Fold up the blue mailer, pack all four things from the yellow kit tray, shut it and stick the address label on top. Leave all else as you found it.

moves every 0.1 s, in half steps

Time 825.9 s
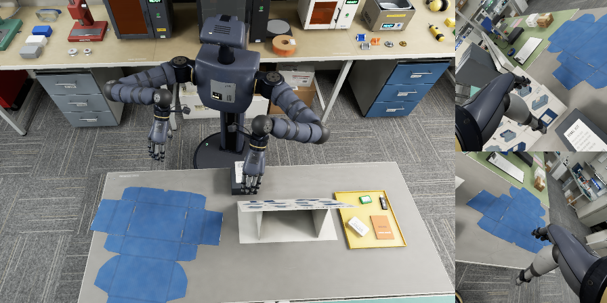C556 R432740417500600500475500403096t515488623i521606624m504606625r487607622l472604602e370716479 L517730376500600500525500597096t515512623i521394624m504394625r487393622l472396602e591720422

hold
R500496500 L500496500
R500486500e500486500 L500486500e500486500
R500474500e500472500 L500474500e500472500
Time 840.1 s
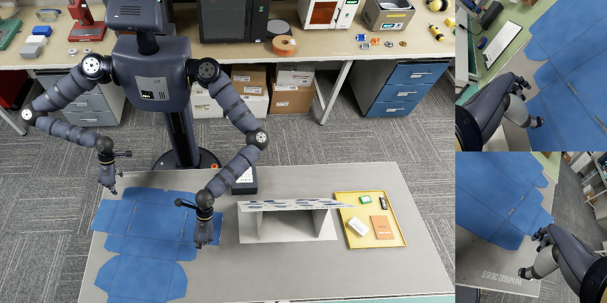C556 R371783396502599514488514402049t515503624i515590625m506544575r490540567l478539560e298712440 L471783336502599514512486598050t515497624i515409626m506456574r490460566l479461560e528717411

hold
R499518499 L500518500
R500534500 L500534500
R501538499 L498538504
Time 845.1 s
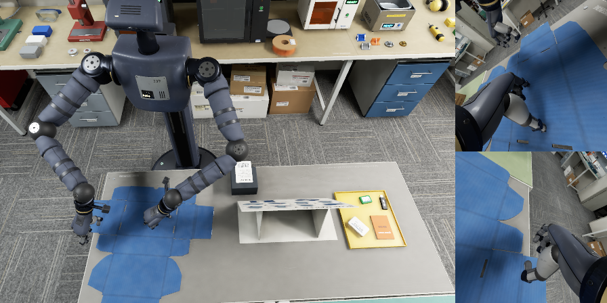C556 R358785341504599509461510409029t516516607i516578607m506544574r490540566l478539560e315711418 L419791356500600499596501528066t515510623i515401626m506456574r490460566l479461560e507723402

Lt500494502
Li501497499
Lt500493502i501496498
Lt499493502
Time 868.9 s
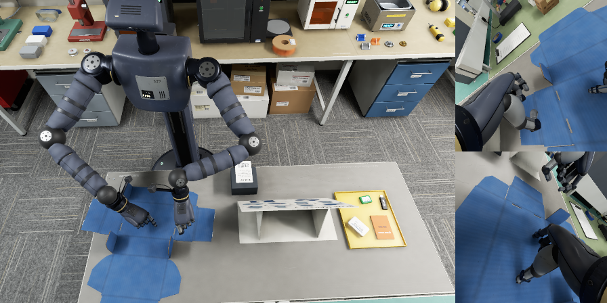C556 R406791356500600499591499460067t515491624i515601625m506544565r490542558l478541553e327712410 L453771350498600508484491598030t516484607i516422608m506456575r490460566l479461559e520719407

Rt500508502i500495501 L545518594504472499500e547510543
Rt500507501i500496501m500500501r500499501 L536530597503482500500e544510546
Rt500505501i500497501m500500502r500499502l501499501 L529540601503490500500e541512549
Rm500500503r500499503l501499502 L523546600
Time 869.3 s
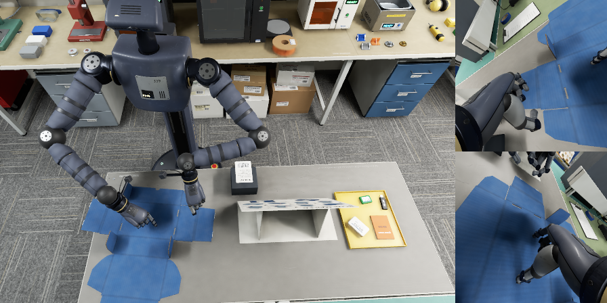C556 R406791356500600499592499460067t515490623i514601625m506544567r490542560l479540554e327712410 L460777371497600509473490596030t516484607i516422608m506456575r490460566l479461559e530721417

Rt500504502i501498501m500500503l501499503 L521548597
Rm500500503r500499503 L521548597
Rm500500503l500500502 L516536577
Rt500507501i501495501 L507518537
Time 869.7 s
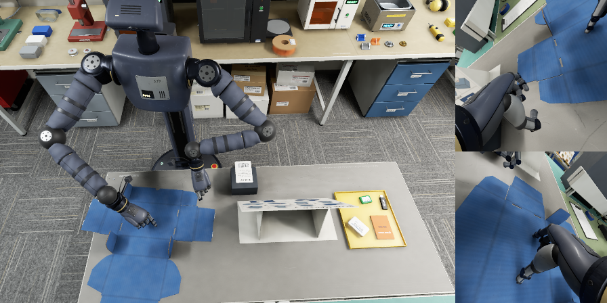C556 R406791356500600499591499460067t515491624i514601625m506544571r490540563l479540557e327712410 L464785390497600509473490596030t516484607i516422608m506456575r490460566l479461559e537724428

Rt500510502i501492502m500500499r500501498l500500499
Rm500500497r500500497l500500498
Rt500508503i501493502
Rt500505502i501495501m500500497r499501498l500501498 L502516493
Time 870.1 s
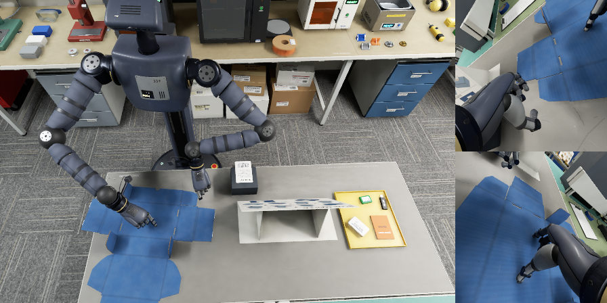C556 R406791356501600499591499460066t515491624i514601625m506544568r490541560l479540555e326712410 L464785390497599510473490596030t516484607i516422608m506456575r490460566l479461559e537725428

Rm500500499 L501542489500502500500e496506498
Rr500501500 L499552490500504500500
Ri501496501m500500501r500500501l501500501 L498542491
Rt500505501i500497501m500500502r500499502 L490528495
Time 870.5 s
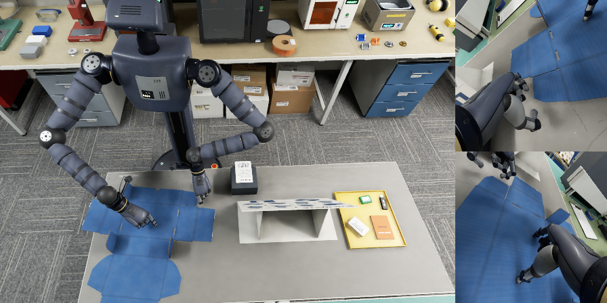C556 R406791356500600499591499460067t515490624i514601625m506544568r490542560l479541554e327712410 L464794388497599510474490596030t516484607i516422608m506456575r490460566l479461559e536727429

Rr500499502l500499502 L480514499
Rt500504501i500498501m500500502r500499502l500499502 L473504500
Ri501498501m500500502r500500502l500499502 L473502500
Rm500500502r500500502 L475502499
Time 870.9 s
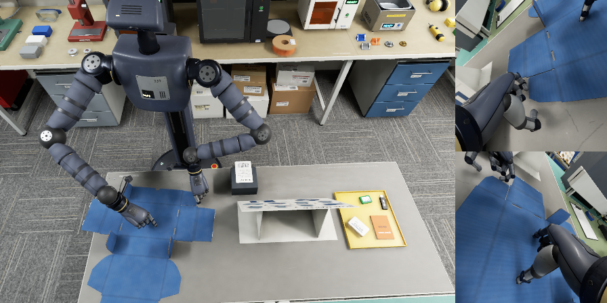C556 R406791356500600499592499460068t514490623i514601625m506544570r490541563l478539557e327712410 L461795389498600509473491596030t516484607i516421607m506456575r490460566l479461559e533730428

Rt501504501m500500502 L473502497
Rr500500501l500500501 L475498496
L480490496
L482480495i500503500
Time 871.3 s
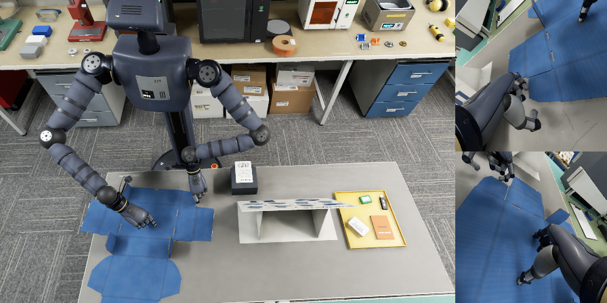C556 R406791356501600499592499460068t513489623i514600625m506544572r490541564l478539558e326712410 L460794389498600509472490596031t516484607i515419608m506456575r490460566l479461559e532730427

L481468493i501505499
Rl501500500 L471456494
L462450497501506501500i501505499e483492472
L470450497i501505499
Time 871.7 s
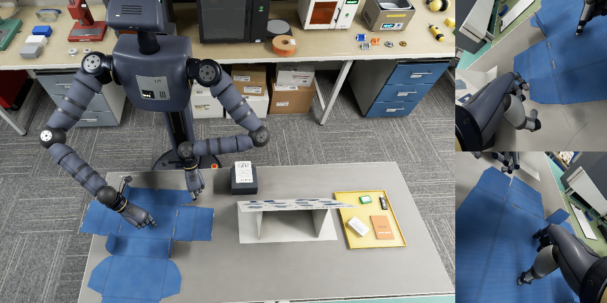C556 R406791356501600499591499460068t512489623i513600625m506544572r490541564l479539558e326712410 L457784389498600509472491596030t516484607i516421607m506456575r490460566l479461559e531729424

Ri502500500m500500501 L492458497i501505499
Rr500500501 L523488495
Ri501500500l500500501 L547530492i500499500
R498524507 L546562494500500500500i499497501
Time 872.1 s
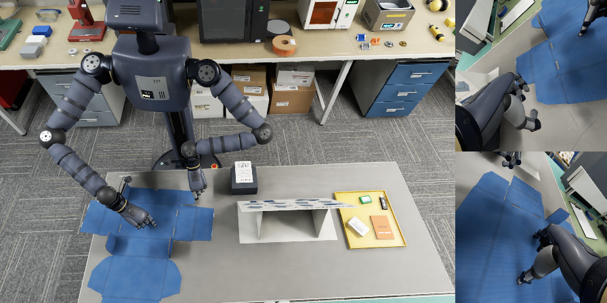C556 R406791356500600499591499460067t513489623i514600625m506544573r490541565l479539558e327712410 L462785388498599510474490596028t516484607i516425607m506456575r490460566l479461559e534726425

L524572497494500500500
L497556497493500498500
L479528498
L465490500e476512479
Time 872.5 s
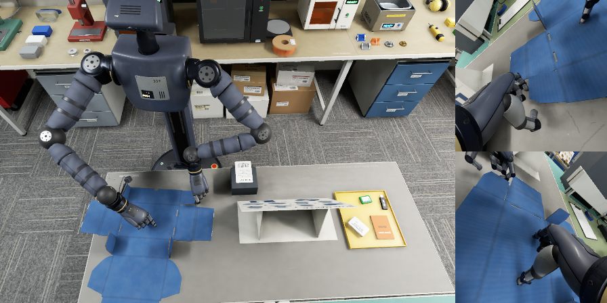C556 R406791356501600499591499460068t512489623i514599625m506544573r490541565l479539559e327712410 L461794388498600507474493596029t516484607i516422608m506456575r490460566l479461559e534730429

L453452502500502500500e472504466
R495524507 L442436501500512500500
L433444504501524499500
L433464504501532499500
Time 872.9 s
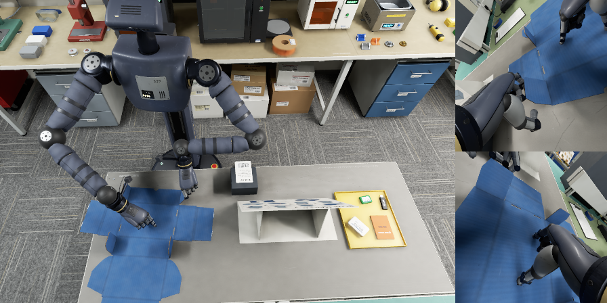C556 R406791356501600499592499460068t512489623i514599625m506544573r490541565l479539559e326712410 L449782390499600506485494599030t516484607i516422608m506456575r490460566l479461559e527730422

L443486503500536500500
L449506503501534501500i500501499
L440522503501526501500e463512480
L435544502500516500500e450524483
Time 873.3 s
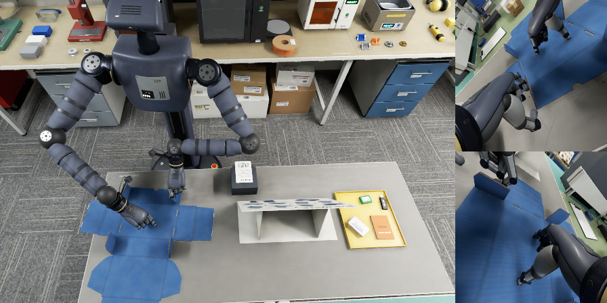C556 R406791356501600499592499460068t512489623i514599625m506544573r490541565l479539559e326712410 L436784391500600507507493600030t516484607i516422607m506456575r490460566l479461559e521732417

L440566503500508500500e446534494
L459562502
L482536500
L496512498i500500501
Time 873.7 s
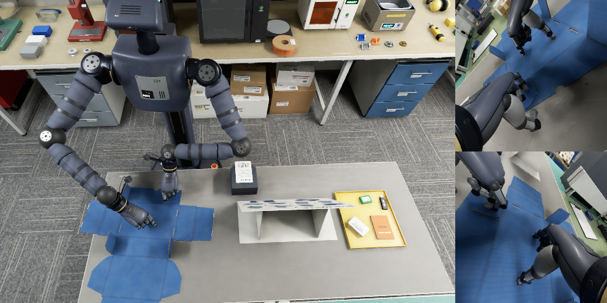C556 R406791356500600499592499460068t512489623i514600625m506544573r490541565l479539559e327712410 L429793391501600506508494599029t516484607i516424605m506456575r490460566l479461559e512737416

L500510500
L504490499i499498503
L516456499
L534428493i499498502
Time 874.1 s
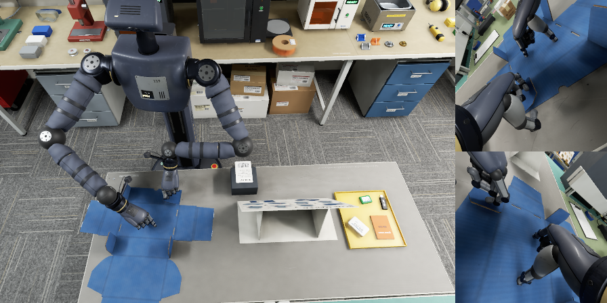C556 R406791356501600499592499460068t513489623i514600625m506544573r490541565l479539559e327712410 L431787391500600506509494599030t516484607i516422608m506456575r490460566l479461559e514736416

L554420491i500499501e553452493
L570428491i500500499
L581442489503498500500
L589466479503492500500
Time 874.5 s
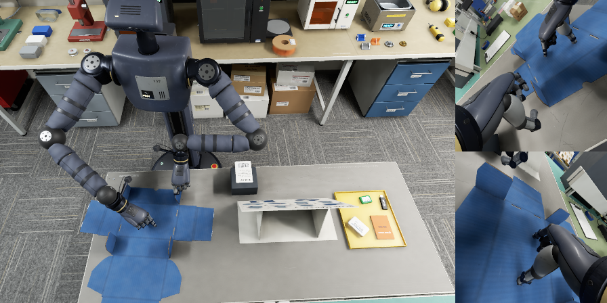C556 R406791356501600499592499460068t513489623i514600625m506544573r490541565l479539559e326712410 L444774390500600507508493599030t516484607i516422608m506456575r490460566l479461559e528726417

L594494469503482500500
L597514461503476500500e559458541
L596522457503474500500
L596524457503474500500
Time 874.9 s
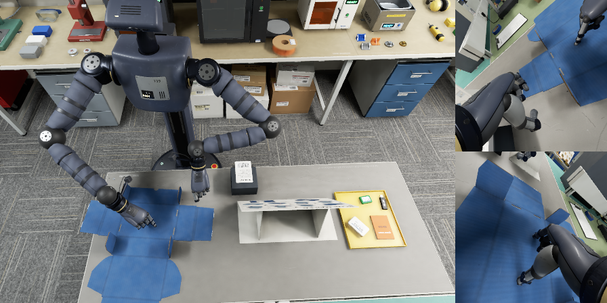C556 R406791356500600499592499460068t513489623i514600625m506544573r490541565l479539559e326712410 L465774383499600508493492599030t516484607i516422607m506456575r490460566l479461559e541717426

L596524457503474500500
L587536462503476500500
L571560471501482499500
L546558483501490499500
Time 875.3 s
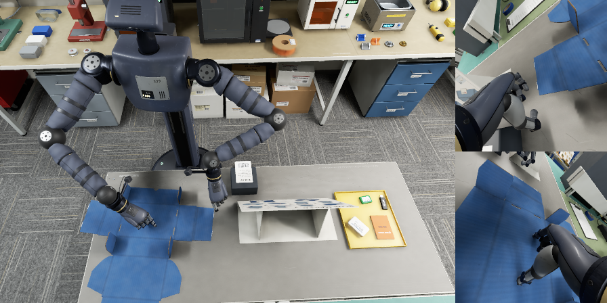C556 R406791356501600499592499460068t512489623i514600625m506544573r490541565l479539559e326712410 L484784375497599510475490596030t516484607i516422607m506456575r490460566l479461559e547713433

L522532491
hold
hold
hold
hold
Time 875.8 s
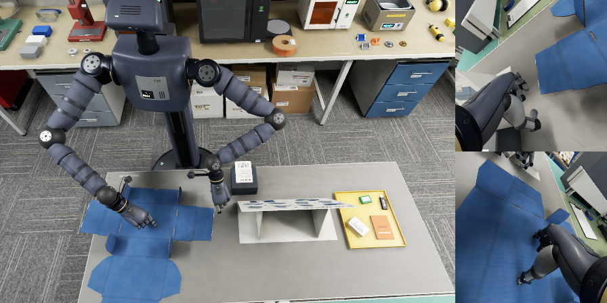C556 R406791356500600499592499460068t513489623i514600625m506544573r490541565l479539559e326712410 L486786375497599510475490596030t516484607i516422607m506456575r490460566l479461559e547713434

L493524501500498500500
L487544504500496500500e486520491
L490544504500496500500
L493530498
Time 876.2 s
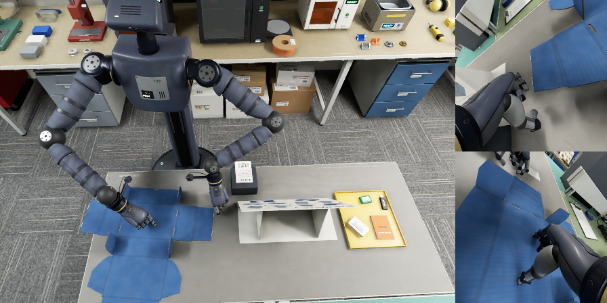C556 R406791356501600499592499460068t513489623i514600625m506544573r490541565l479539559e326712410 L484793376497599510472490596030t516484607i516422607m506456575r490460566l479461559e545717433

L485518498
L475508499
L475502499
L475502499
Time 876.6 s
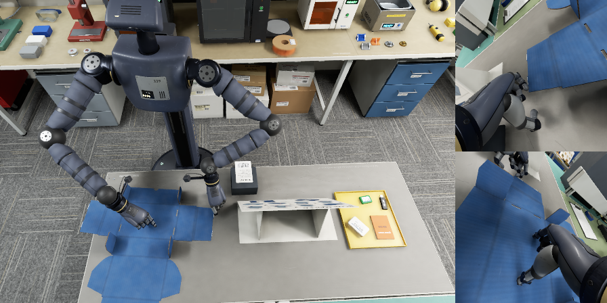C556 R406791356500600499592499460068t512489623i514600625m506544573r490541565l479539559e326712410 L481795376498600509471490595030t516484607i516421607m506456575r490460566l479461559e543719432

L475502499i500501501
L476500497i500503501
L478494496
L476488495i501505500
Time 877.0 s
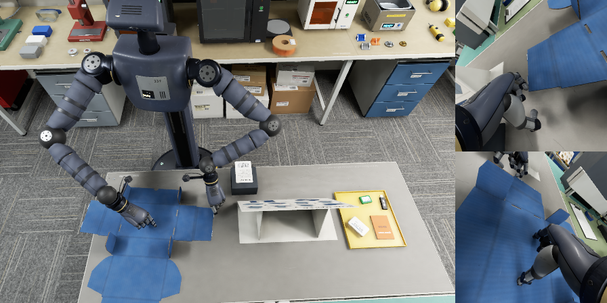C556 R406791356501600499592499460068t512488623i513599625m506544573r490541565l479539559e326713410 L480794376498600510470490595031t516484607i515418609m506456575r490460566l479461559e542720431

L473474494
L471462494i501507498
Rt503505502 L465456497
L458452498i501508497
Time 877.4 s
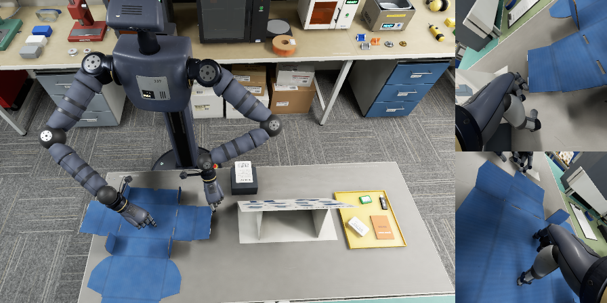C556 R406791356501600498592499460068t512488623i513599625m506544573r490541565l479539559e326713410 L478786376498600509469491595031t516484607i515420608m506456575r490460566l479461559e543719430

L448456499i502508497
Rt503507502i502499500 L442466501e479502471
Rt503509502i502497501m500500498r500500498l500500498 L440476503i501506500
Ri502496501m500500497r500500497 L449480506
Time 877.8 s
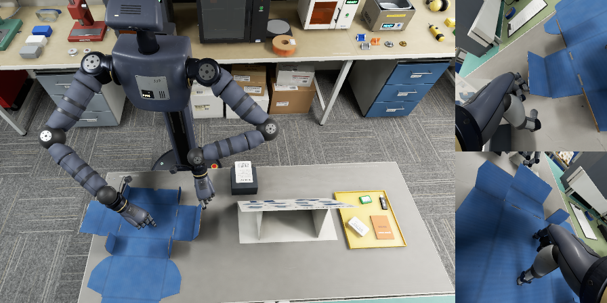C556 R406791356501600499591499460067t513489623i514599626m506544572r490541564l479539558e326712410 L468777376497600508471491595028t516484607i517425605m506456575r490460566l479461559e539719425

Rm500500497l501500497 L476466506i500504502
R497524506i501497501m500500497r500500497 L506448497i499498501
Rt502507502i501499500l500501499 L513460496i499496501
Rt502507502m501500500r500501500 L506486497i499495501
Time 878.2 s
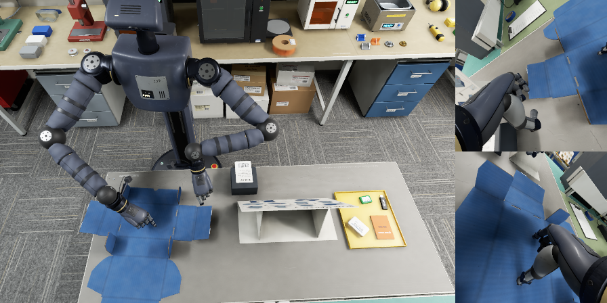C556 R406791356501600499591499460068t513489623i514599626m506544568r490541561l479540555e327712410 L468769377497600509472490596029t516484607i516424607m506456575r490460566l479461559e539717423

Rt502506502i501500500m500500501r500500501l500500501
Rm500500502r500500502
Rt502506502i501501500m500500502l501499501 L499502496500504500500t501497500i501504500
Rl500500501 L489498494497526500500t501495500i501505500
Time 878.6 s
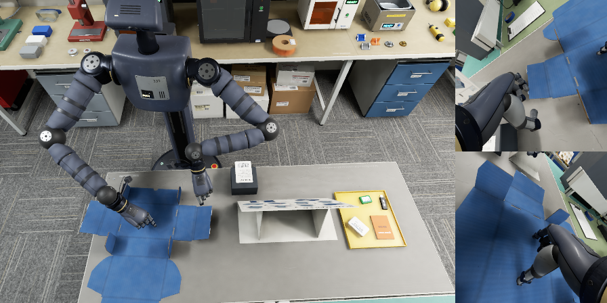C556 R406791356501600499591499460068t513489623i514599626m506544571r490541563l479539557e327712410 L467769377497600509476490596027t516483607i516424608m506456575r490460566l479461559e539716423

R495524507t502507502i501499500 L478494490494550500500i501505500
Rt502507502 L472492487493562501500t500498500i500501500
Rt502508502i501497501m500500499r500500499l500500499 L472494490491564502500t500497499i500503499m500500499r500500499e519474509
L472496493491562502500t500499500i500501500e521472508
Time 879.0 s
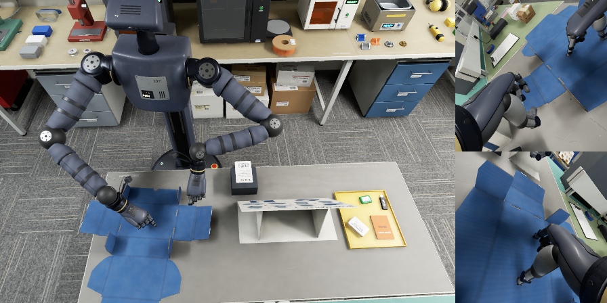C556 R406791356501600499592499460067t513489623i514599626m507544571r490541562l478540557e327712410 L462767375500600504520496598021t516478606i517428607m506456574r490460566l479461559e542712425

L469498498494564503500t500500499i500503499
Rm500500499 L467502505496564501500t501496499i501507499m500500497r500500498l500499498
Rt503507502i502498501 L468508513496564501500t500499500i500500501m500500501r500500501l500500501
L466512520497564503500m500500501r500500501l500500501
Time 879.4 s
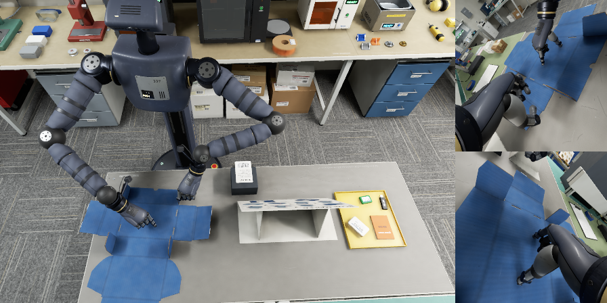C556 R406791356501600499592499460067t513489623i514600625m507544569r490541562l478539556e326712410 L455768377501600500563500578017t517476606i517431607m506456573r490460566l478461559e544709425

L463516525500564503500i499496501
Rt502506502m500500501 L462516529501562501500t500501500
L462518532500562500500
L463520534500564500500
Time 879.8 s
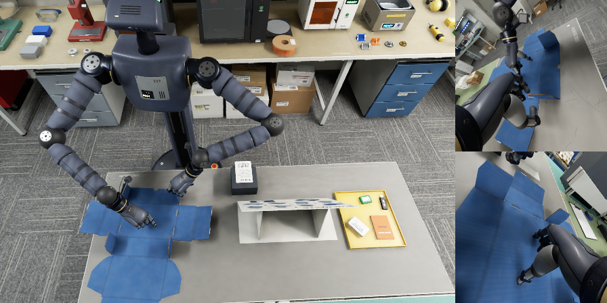C556 R406791356501600499591499460067t513489623i514600625m507544570r490541562l478539556e326712410 L447771384500600500591500541020t516477606i517429608m506456574r490460566l478461560e542707422

Rt502507502i501497501 L464520532501560501500
Rt502509502i501495501m500500499 L476512519501538501500e484494477
Rt502510502m500500497r500501498l501501498
L500502497500502500500
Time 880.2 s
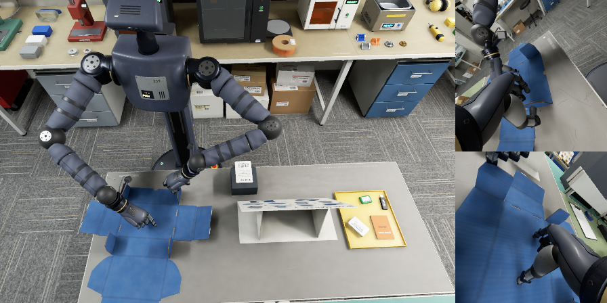C556 R406791356501600499591499460068t513489623i514600625m507544568r490541561l479540555e326712410 L443773388500600500598500520020t516477606i517429608m506456574r490460566l478461560e539706417

Rt502509502i501495501
R497524506t502507502i501497501 L500506497t501496500i501504500
Rt502506502i501498501m500500501r500500501l500500501 L497522497t501495500i501505500
Rm500500502r500499502l500499502 L497538497i501505500
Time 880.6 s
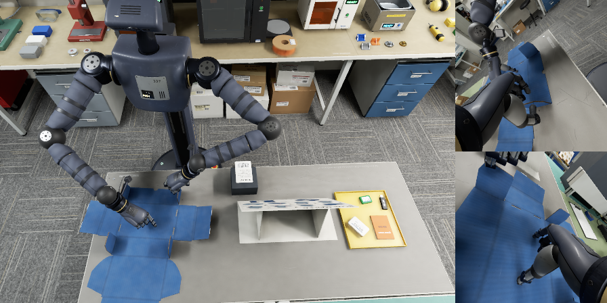C556 R406791356501600499592499460067t512490623i514600625m507544568r490541561l479540555e326712410 L442776388500600500598500520014t517474606i517432608m506456574r490460566l478461560e539707417

Rt502505502i501499501m500500503 L499542499i500505500
Rr499499502l500499502 L500534497i500505500
Rt502507502i501497501 L500520497t500499500i500505500
Rt502510503i501494502r500501500l500501500 Lt500497500i501505500
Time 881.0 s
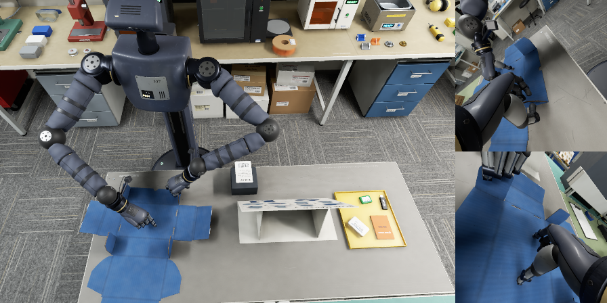C556 R406791356501600499592499460067t513490623i514600625m507544570r490540563l478539557e326712410 L442782388500600500598500520009t517472606i518438608m506456574r490460566l478461560e538710418

Rt503515503i502490502m500500497r500501498l501501498 Lt500496500i501505500
Rt503517504i502487503r500500497 L500502497t500496500i501505500
Rt503515503i502488502m500500497r500500497l501501498 Lt500496500i500505500
Rt502512503i501490502m500500497r500500497l500500498 Lt500502500i500505500
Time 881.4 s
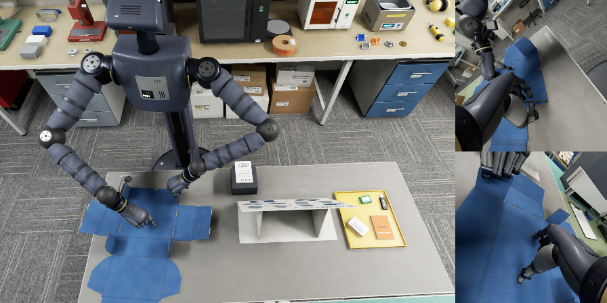C556 R406791356501600499591499460065t513491624i514597626m507544567r490541560l479541555e326712410 L443782388500600500598500520003t517468607i519444608m506456574r490460566l478461560e538711418

Rt502511503i501493502m500500497l500500498 Li500505500
Rm500500497r500501497l500500498 Lt500498499i500502499
Rt502511503i501495501m500501498l500501498 Lt501491497i501506496m500500498r500500498l501500498
Rt502512503 L499500496t502485494i503511492m500500497r500500497l501500497
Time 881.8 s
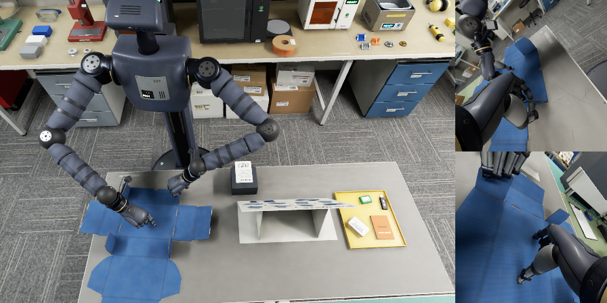C556 R406791356501600499591499460065t513491624i514597626m507544564r490542557l478541552e326712410 L443782388500600500598500520000t517467606i519449606m506456573r490460565l479461559e538711418

Rm500501499r500501499l500501499 L499494487503500500500t502482491i503513491r500500497
L498488477506500500500m500500497r500500497l501500497
Rt502511502 L497484467507500499500t503482490i503512492m500500497r500500497
L498482459507500499500m500500497r500500497l501499498
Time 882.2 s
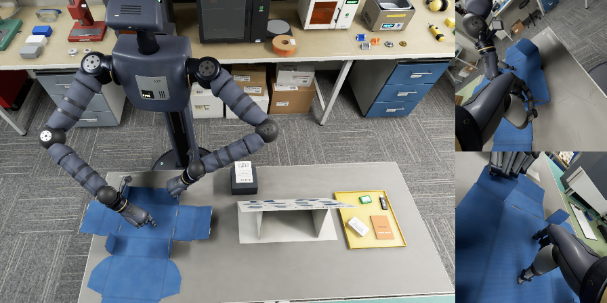C556 R406791356501600499591499460065t512490624i514597626m507545563r490542556l478542551e326712410 L442779385500600504598499519000t517465606i520450606m506456570r490460562l479461555e536709416

L500484449507500499500m500500497r500500497l500500498
Rt503510503i502496501 L500488443507500499500i503513491m500500497l500500498
Rt503509503i502498501m500499501r500500501l501499501 L499494442509498498500m500500497r500499497l500500498
Rt503508502i502499500m500499502r500500502 L499500442510498499500
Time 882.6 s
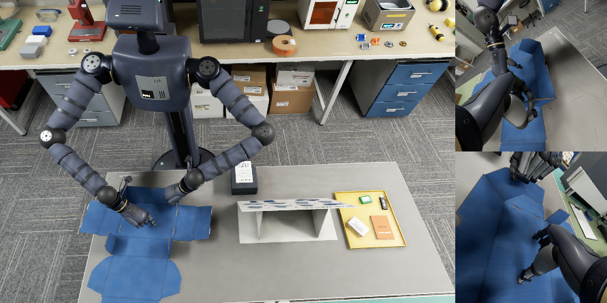C556 R406791356501600499591499460065t513491624i514598626m507545564r490542557l478541552e327712410 L441776375501600510598497519000t516465606i520450606m506456566r490460558l479460553e532708411

Ri501498501m500499503r500499502l501499502 L499506442508500500500m500500497r500499498l500499498
Rt502510502i501495501m500500502l500500501 L499512442508500500500
Ri501494501m500501500r499500500 L499520445509498498500t504484491m500499498r500499499l500499499e466506474
Rt502509502i501495501m500500499l500500499 L498526448509498498500e463506474
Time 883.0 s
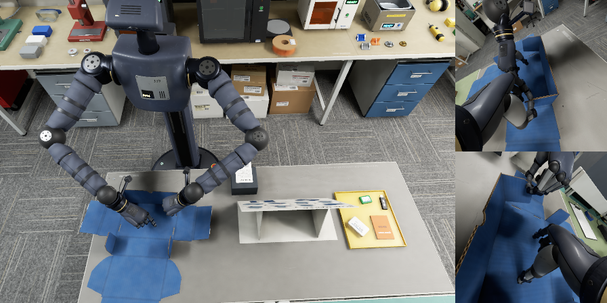C556 R406791356501600499591499460066t512491624i514599625m507545565r490542558l478541553e326712410 L441778365501599516598496519000t516464606i520450606m506455563r490459557l478459551e526710406

Rt502507502i501496501l501500500 L497530452509500498500
Rt502506502i501497501m500499501r500500501l501500501 L498532456507500499500r499499499l500499499
Rt502505502i501498501m500500503r500499502l500499502 L499524472
Rt502504501i501499500m500500504r500499503l500499503
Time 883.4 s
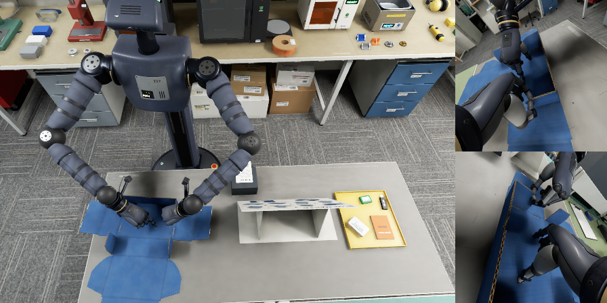C556 R406791356501600499592499460065t512491624i514599626m507544567r490541560l478540554e326712410 L440782359501598521598495518000t516464606i520450607m506455563r490458556l478458551e519712403

Rm500500504r500499503
Rt502506502i501497501l501500502
Rt503508502i502497501m499500500r501500500l501500500 Lt503487494i503511492r500499500
Rm500500498r500500499 Lt501495498i501505497
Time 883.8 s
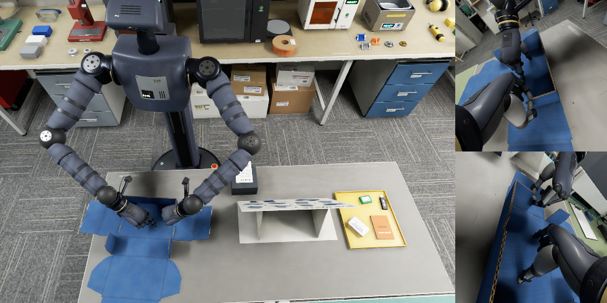C556 R406791356501600499591499460066t512491624i514599626m506544569r490541562l479540556e326712410 L440782359501598520598495518000t516464606i519450607m506455563r490457556l478458550e519712403

Rl500500499 Lt500501500i500499500r500501500
Ri501496501r500501499l500501499 Lt500502500i500498500r500501500
Rt502506502i501497501 Lt500504500i499496500
Rt502505502i501498501m500500501 Lt500505500i499496500
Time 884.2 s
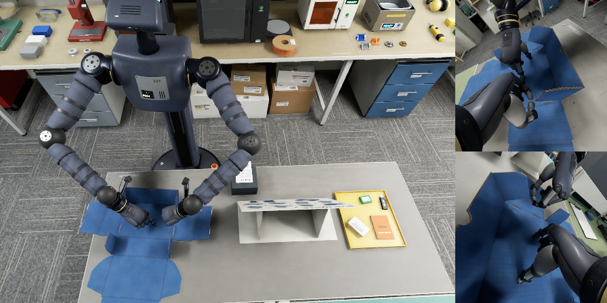C556 R406791356501600499592499460066t513491624i514600626m507544568r490542561l478541555e326712410 L440782359501598520598495519001t516468606i519447607m506455563r490458556l478458550e519712403

Rt502504501i501499500m500500502r500499501l501499501 Lt500510501i498485501m500500503r500502502l500500503
Rt502506502i501498501r500499502 Lt500509500i498485501m500501506r500501506l500501503
Rt502509502i501495501m499500500r499500500 Lt501504500m500500506r500501505l501502506
Rm500500498r499501498l500501499 Lt501500500m500500506l500501503
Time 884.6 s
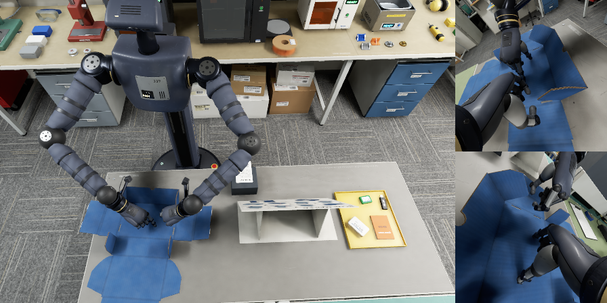C556 R406791356501600499592499460066t513491624i514600625m506544569r490541561l479539556e326712410 L440782359502598520598495519017t517476606i517432608m506455569r490460561l478460555e519712403

Rt502508502i501495501m500500497 L500502497m500501505r500500502l501502503
Rt502507502i501496501l500501498 L500500497m500501504r500500502l501501503
Rt502506502i501497501m500500499l500500499 L502496496m500501503r500500502
Rt502505502i501498501m500500502r500500501l500499501 Lr500500502
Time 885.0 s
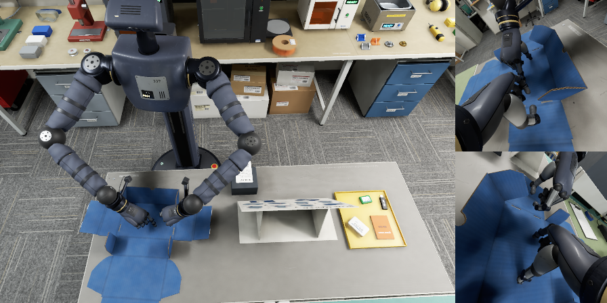C556 R406791356501600499592499460066t513491624i514600625m506544567r490542560l478541554e326712410 L441782359502598520598495519016t517475606i517432608m506456574r490460564l479461558e519712403

Rt502504501i501499500m500500503r500499502 Lr500500502l500500502
Rm500500503r500499503l501499502 Lr500500502
Rt502507502i501496501 Ll500500501
Rt502508502m500500499r500500499l501500500 L499498499t500503500i500497500
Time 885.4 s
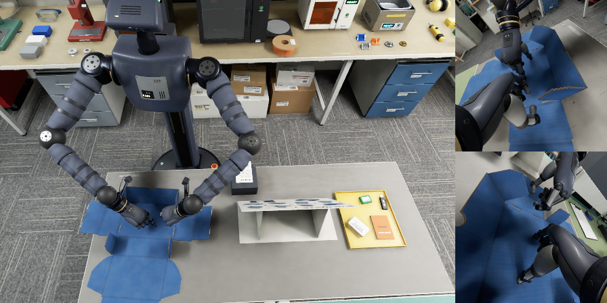C556 R406791356501600499592499460066t513490624i514598626m506544570r490541562l479539556e327712410 L441782359501598520598495519016t517475606i517432608m506457574r490460566l479461560e519712403

Rr500501498l500501499 L499470499
Rt502509502i501497501m500500498 L499440493
Rm500500498r500501498l500501498 L499434472494500500500
Rt502508502 L498450448487500501500
